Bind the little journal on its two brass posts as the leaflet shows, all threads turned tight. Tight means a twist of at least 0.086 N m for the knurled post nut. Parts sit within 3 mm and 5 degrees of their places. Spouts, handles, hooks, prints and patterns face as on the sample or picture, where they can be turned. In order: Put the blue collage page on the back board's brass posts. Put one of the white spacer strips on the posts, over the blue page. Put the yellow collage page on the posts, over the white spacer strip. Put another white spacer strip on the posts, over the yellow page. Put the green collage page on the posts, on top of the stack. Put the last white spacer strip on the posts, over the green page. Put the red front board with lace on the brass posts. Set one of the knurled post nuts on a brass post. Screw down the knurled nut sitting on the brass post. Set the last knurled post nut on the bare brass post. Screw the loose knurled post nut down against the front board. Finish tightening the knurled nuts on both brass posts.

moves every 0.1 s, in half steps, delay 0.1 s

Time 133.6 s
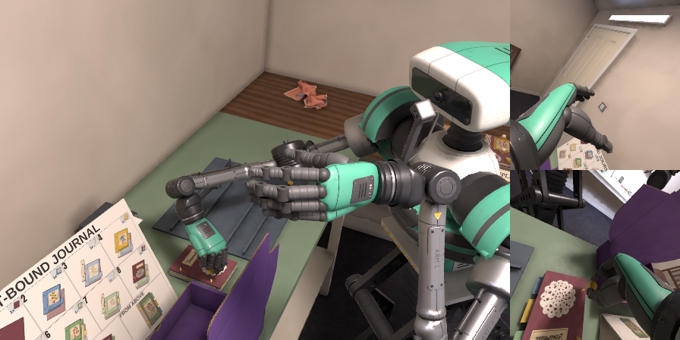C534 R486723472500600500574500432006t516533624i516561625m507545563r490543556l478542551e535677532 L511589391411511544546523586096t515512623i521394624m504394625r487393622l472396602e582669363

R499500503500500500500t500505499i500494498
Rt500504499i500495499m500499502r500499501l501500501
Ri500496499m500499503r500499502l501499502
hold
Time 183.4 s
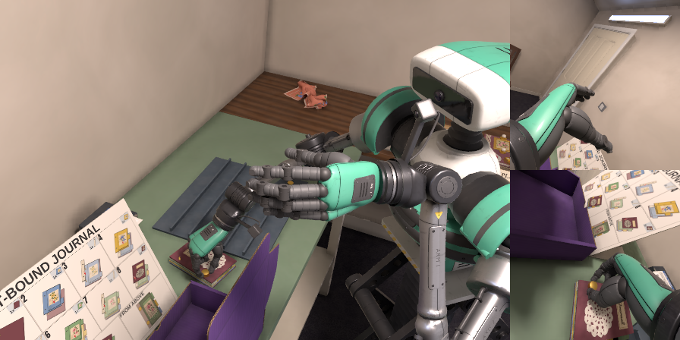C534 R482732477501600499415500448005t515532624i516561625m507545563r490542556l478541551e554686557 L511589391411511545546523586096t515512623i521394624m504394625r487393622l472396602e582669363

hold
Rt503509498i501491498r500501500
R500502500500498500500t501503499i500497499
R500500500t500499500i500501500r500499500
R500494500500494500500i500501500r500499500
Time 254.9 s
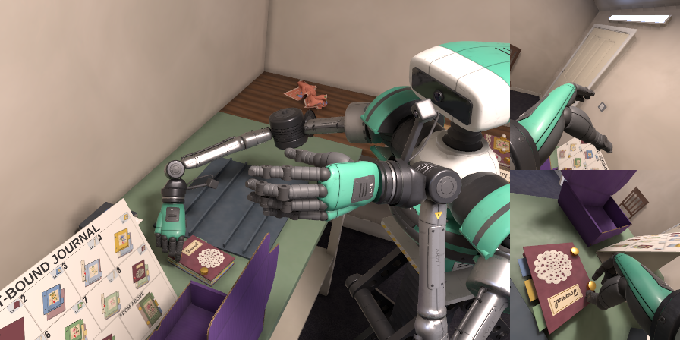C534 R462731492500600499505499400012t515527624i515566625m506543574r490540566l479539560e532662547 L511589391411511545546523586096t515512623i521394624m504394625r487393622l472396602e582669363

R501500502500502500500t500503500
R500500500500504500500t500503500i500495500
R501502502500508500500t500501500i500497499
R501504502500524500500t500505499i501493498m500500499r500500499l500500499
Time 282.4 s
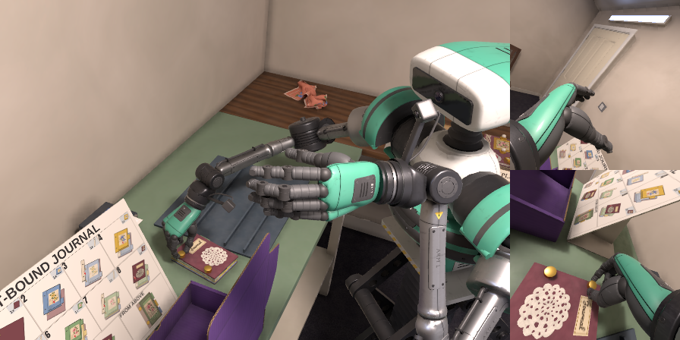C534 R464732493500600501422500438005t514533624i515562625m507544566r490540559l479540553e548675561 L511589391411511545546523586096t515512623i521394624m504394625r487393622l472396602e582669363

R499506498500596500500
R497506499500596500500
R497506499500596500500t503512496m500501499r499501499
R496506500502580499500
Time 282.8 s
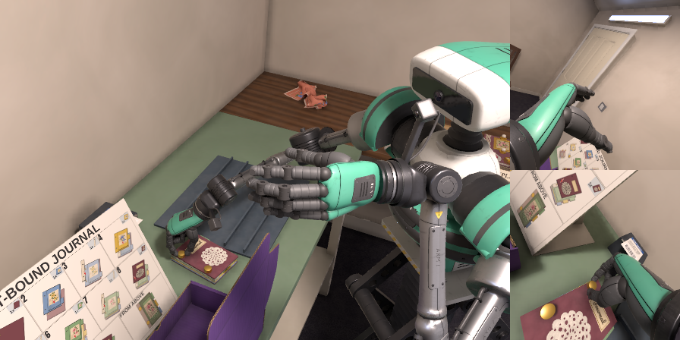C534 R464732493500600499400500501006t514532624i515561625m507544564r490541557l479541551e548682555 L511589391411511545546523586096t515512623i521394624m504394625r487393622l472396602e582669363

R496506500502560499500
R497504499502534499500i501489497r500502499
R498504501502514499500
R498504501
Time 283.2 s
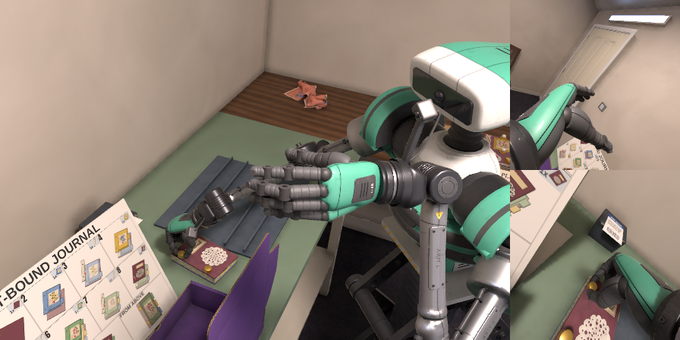C534 R463732493499600499410500543006t514531624i516560625m507545563r490542556l478541551e546686544 L511589391411511545546523586096t515512623i521394624m504394625r487393622l472396602e582669363

hold
Rt503511497i501492497
Rt501504499i500497499
R498502501t500499500i500501500
R500496500500494500500t500499500i500501500
R500492500500488500500t500499500i500502500
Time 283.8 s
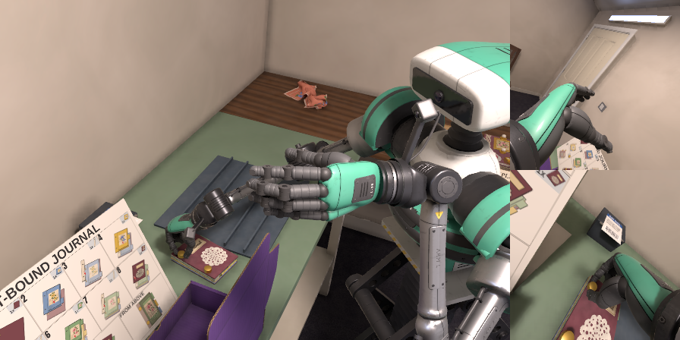C534 R463732493500600500410500544008t514530624i516560625m507545563r490543556l478541551e546686544 L511589391411511545546523586096t515512623i521394624m504394625r487393622l472396602e582669363

R503492501502474499500t501498500i500502500
R504494500500454500500t500496500i499504500
R508498503500426500500t500497500i499505500m500500502r500499501l500499501
R509498504500402500500t501499500m500501504r500500503l500499504
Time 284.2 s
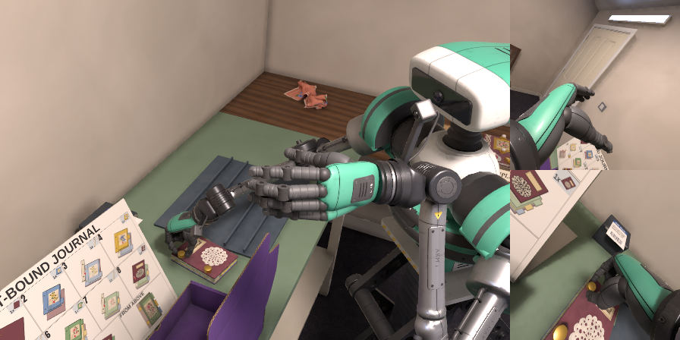C534 R463730493500600500404500527012t514527624i515563625m507545563r490543556l478541551e547685549 L511589391411511545546523586096t515512623i521394624m504394625r487393622l472396602e582669363

R505498506500394500500m500500505r500498506l500499503
R502498504500396500500i500501500m499498507r500499503l501499506e498448548
R499498503500402500500r500497504
R497496504497406499500r500498503
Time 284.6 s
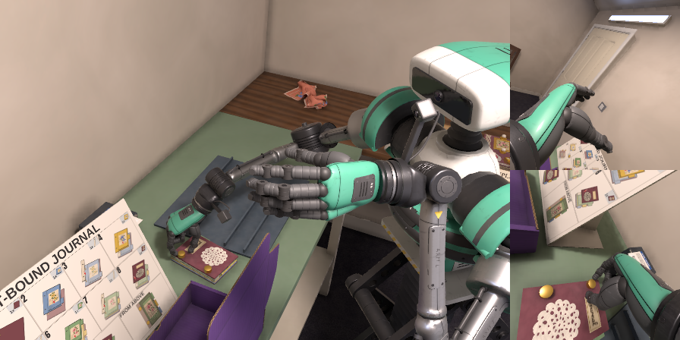C534 R465731494500600501410501457015t515526624i515568625m507544568r490541561l478540555e549677561 L511589391411511545546523586096t515512623i521394624m504394625r487393622l472396602e582669363

R497498504497408499500m500500502r500499503
R496498502498404501500m500500502r500500502l500500501
R496498497498400501500
R497502495498412501500m500501502r500500502
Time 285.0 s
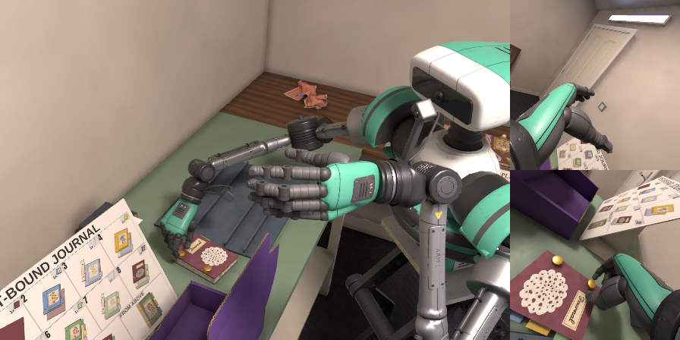C534 R464731495500600501456501410015t515526624i515568625m506543572r490540564l479540559e545673559 L511589391411511545546523586096t515512623i521394624m504394625r487393622l472396602e582669363

R500506491498432501500r500501501
R502506495500460500500r500501501
hold
hold
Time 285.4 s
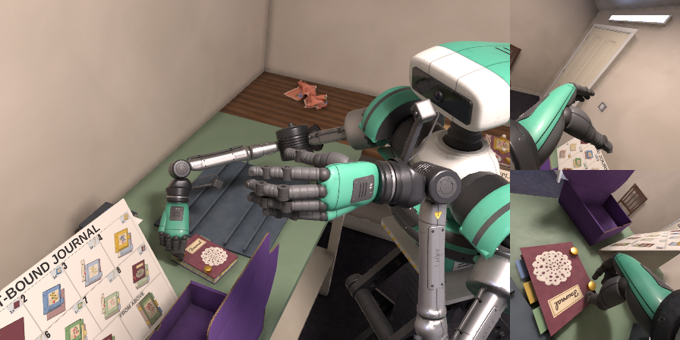C534 R464731494499600500502500400015t515526624i515568625m506544574r490540565l479539559e537673547 L511589391411511544546523586096t515512623i521394624m504394625r487393622l472396602e582669363

hold
Rt500502500i500498500
R499498503t500504500i500496500
Rt500504500i500496500
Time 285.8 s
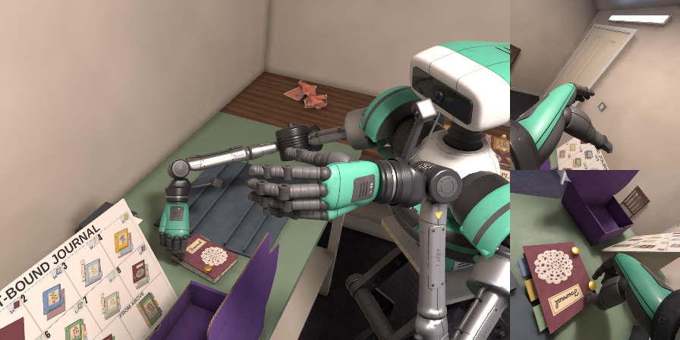C534 R464731494499600500505500400015t515526624i515568625m506544574r490540566l479539559e537673546 L511589391411511545546523586096t515512623i521394624m504394625r487393622l472396602e582669363

Rt500504500i500495500
R500500500500502500500t500503500i500495500
Rt500503500i501495500
R500502500500504500500t500501500i500501500
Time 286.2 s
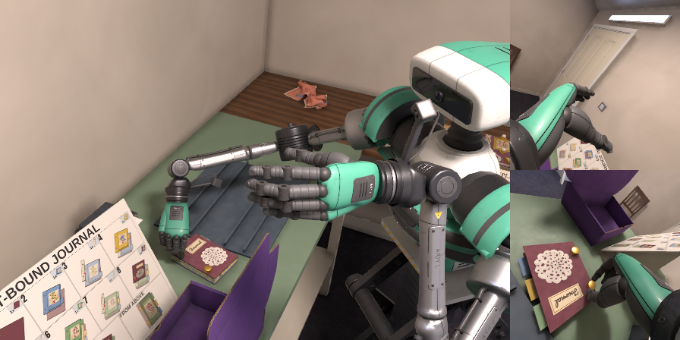C534 R464731494499600500504500400008t515531624i515563626m506544574r490540566l479539559e537673547 L511589391411511545546523586096t515512623i521394624m504394625r487393622l472396602e582669363

R501502502500508500500t500504499i501495498
R501504502500524500500t501508498i501490497m500500497r500500497l500500498
R500504504500542500500t501512496i502486496
R500504504500564500500i502487496m500500497r500500497l501500497
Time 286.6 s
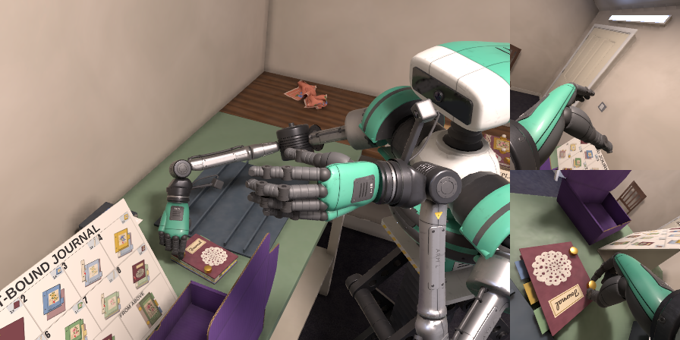C534 R464732494500600500496500400006t515532624i516562625m506544574r490540565l479540559e538673549 L511589391411511545546523586096t515512623i521394624m504394625r487393622l472396602e582669363

R501506506502584499500m500500497r500500497e539498563
R502506504500594500500m500500497r500500497l501501498
R503506501500596500500m500500497r500500497l500500498e535510533
R502504499500596500500m500500497r500500497l500500498
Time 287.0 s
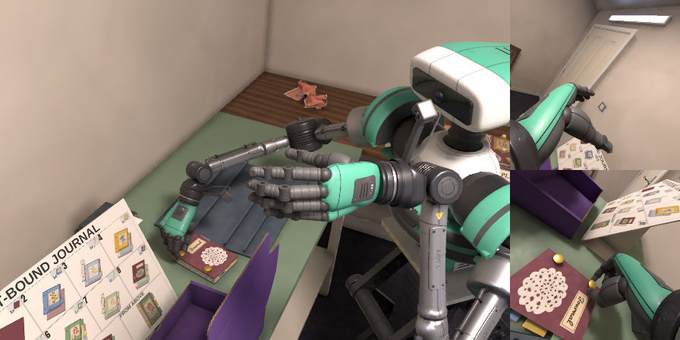C534 R464732494500600501445501417005t515534623i516563625m506544569r490540561l479540556e545673560 L511589391411511545546523586096t515512623i521394624m504394625r487393622l472396602e582669363

R502504499500596500500
R500504500500596500500t503510498m500500497r500501497l500501498
R499504498500596500500
R497504499500598500500t503510497m500500497l500501498
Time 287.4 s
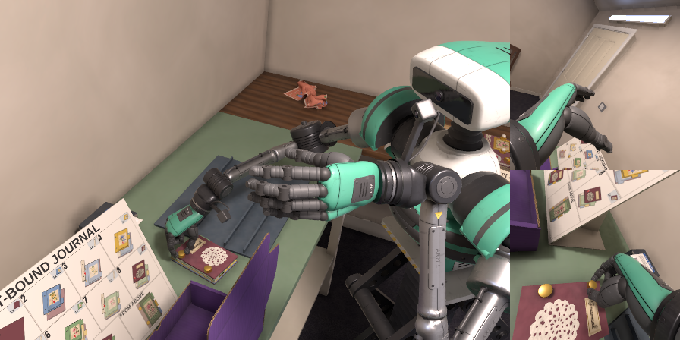C534 R464732494500600500405500469005t514533623i516562625m507544566r490540558l479540553e549678560 L511589391411511545546523586096t515512623i521394624m504394625r487393622l472396602e582669363

R497504499502594499500
R497504499502578499500t502512496m500501498r499501499l500501499
R496504500502558499500
R496504500502532499500
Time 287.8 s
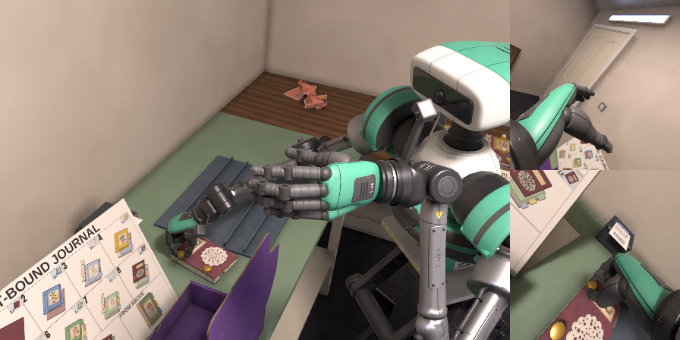C534 R463732493500600499405500532006t515531624i516561625m507545563r490541557l478541551e547686548 L511589391411511545546523586096t515512623i521394624m504394625r487393622l472396602e582669363

hold
hold
R500502500t503510498i501492498r500501500
R500500500t501503499i500497499
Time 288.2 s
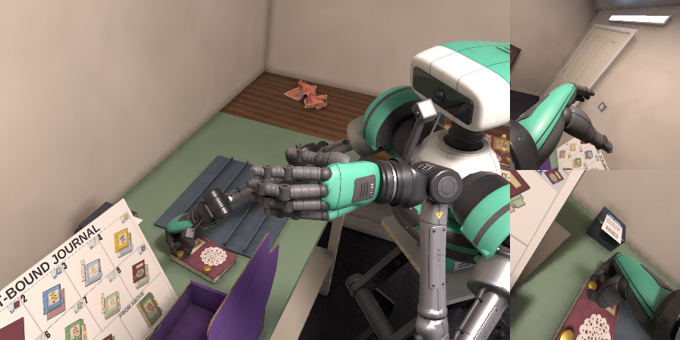C534 R463732493500600500411500545007t514531624i516560625m507545563r490542556l478542551e546687543 L511589391411511545546523586096t515512623i521394624m504394625r487393622l472396602e582669363

R500494500500496500500t500499500i500501500r500499500
R502488499500488500500t500498500r500499500
R504490498500470500500t500498500i500501500
R504494500500450500500t500498500i500502500
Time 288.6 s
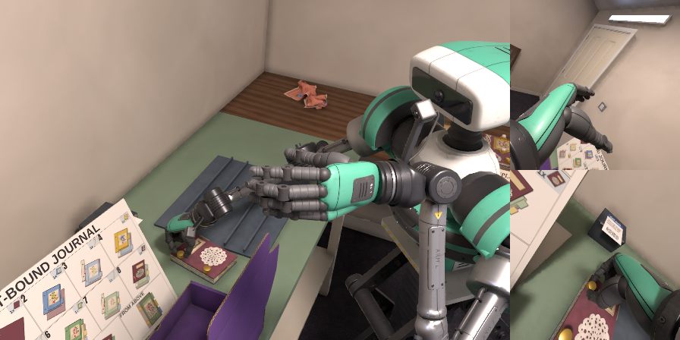C534 R463731493500600500409500541009t514530624i516562625m507545563r490541556l478542551e546686545 L511589391411511545546523586096t515512623i521394624m504394625r487393622l472396602e582669363

R507498501500422500500t500497500i500503500
R508498503500402500500
R505498504500396500500
R502500504500398500500i500500499e496450549
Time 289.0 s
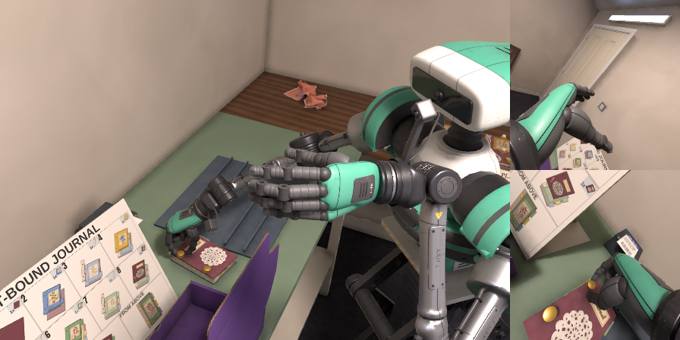C534 R464730493501600501400501492014t514527624i516566625m507545563r490541556l478542551e549682556 L511589391411511545546523586096t515512623i521394624m504394625r487393622l472396602e582669363

R500500504498402501500i500499499
R498498505498406501500
R497498504497406499500i500498500
R498498501497404499500
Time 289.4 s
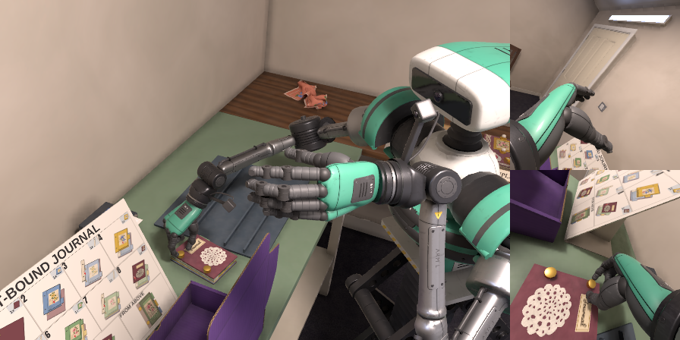C534 R464730494500600502429501429015t514526624i515567625m507545563r490541556l478542551e548674562 L511589391411511545546523586096t515512623i521394624m504394625r487393622l472396602e582669363

R496498497498404501500
R497502495498416501500i501498500
R499506494498434501500
R502506495500460500500i500501500m500499504r500500503l501498502
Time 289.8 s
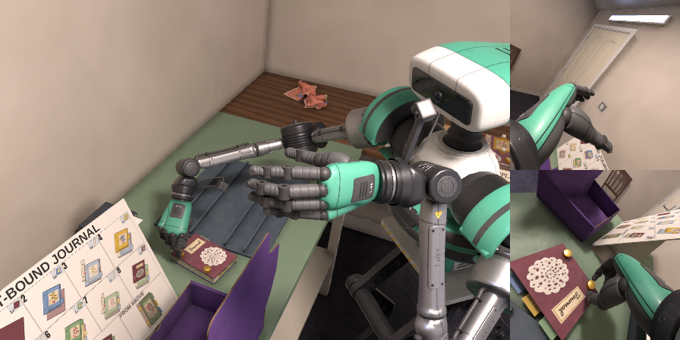C534 R464730494500600500480500402014t514526624i515565625m507545563r490541556l478542551e540674552 L511589391411511544546523586096t515512623i521394624m504394625r487393622l472396602e582669363

Rt501500500i499502500m500498507r500499503l501498503
Ri499503500m500498507r500499507l501498506
Rm500500506
Rt501501500i500499500m500500506r500500506l500499505
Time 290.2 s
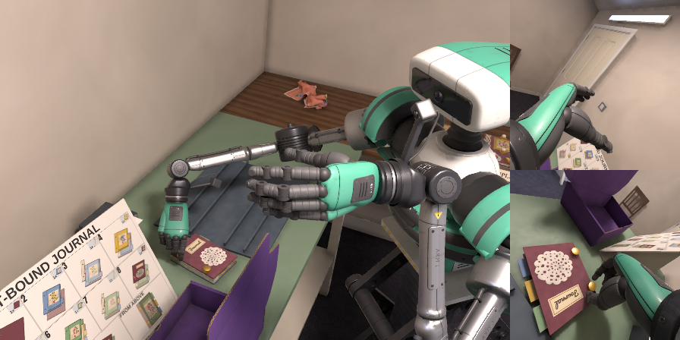C534 R464731494500600500504500400014t514526624i515567625m507543569r490540560l479540554e536673546 L511589391411511545546523586096t515512623i521394624m504394625r487393622l472396602e582669363

R498500501t501504500i500497500l500500503
Rt500504500
R498498501t500504500i500497500
Rt500503500i500497500
